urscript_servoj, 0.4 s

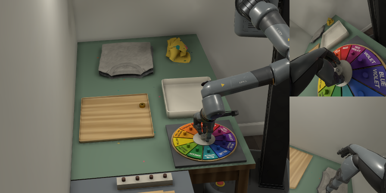R joints 108 33 -67 71 -106 88 -120, 588 92 488, 0 0 -100, 100 0 0, 96, tips 17 -13 122, 29 106 123, 6 107 125, -18 107 121. L joints -50 50 27 111 99 -72 -91, 215 486 46, 3 2 -100, -41 91 1, 38, tips 17 -19 123, 26 -74 125, 6 -73 125, -13 -41 64. Torso joints 716. Base. Camera 129 2055 1189, 17 -83 -52, -98 -18 -3
servoj([1.8766, 0.5768, -1.1723, 1.2334, -1.8442, 1.5362, -2.0944]) # right
rq_move(0) # right
set_thumb([0.017, -0.013, 0.122]) # right
set_index([0.029, 0.106, 0.123]) # right
set_middle([0.006, 0.107, 0.125]) # right
set_ring([-0.018, 0.107, 0.121]) # right
servoj([-0.8694, 0.8693, 0.4743, 1.9382, 1.7226, -1.2581, -1.5953]) # left
rq_move(155) # left
set_thumb([0.017, -0.019, 0.123]) # left
set_index([0.026, -0.074, 0.125]) # left
set_middle([0.006, -0.073, 0.125]) # left
set_ring([-0.013, -0.041, 0.064]) # left
set_torso([0.716])
set_base([0.000, 0.000, 0.0000])

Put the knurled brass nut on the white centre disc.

servoj([1.8764, 0.5732, -1.1731, 1.2267, -1.8447, 1.5347, -2.0977]) # right
servoj([-0.8260, 0.9432, 0.5054, 2.0231, 1.7382, -1.2373, -1.3784]) # left
rq_move(154) # left
set_thumb([0.017, -0.020, 0.123]) # left
set_index([0.026, -0.075, 0.125]) # left
set_ring([-0.013, -0.041, 0.066]) # left
set_base([0.000, 0.000, -0.0002])
